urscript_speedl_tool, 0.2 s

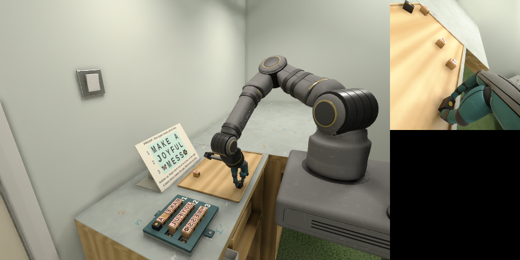R 135 424 647, 0 100 0, 70 0 71, 14, tips 13 21 105, 13 59 105, 5 37 62. Base. Camera 452, -2 31 95, 100 7 0

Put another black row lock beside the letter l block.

speedl(in_tool([-0.002, -0.002, 0.005, 0.00, 0.00, 0.00]), a=5)
rq_move(227)
set_thumb([0.001, 0.010, 0.000])
set_index([0.000, -0.014, 0.000])
set_middle([0.000, 0.000, 0.000])
set_base([0.000, 0.000, 0.00])
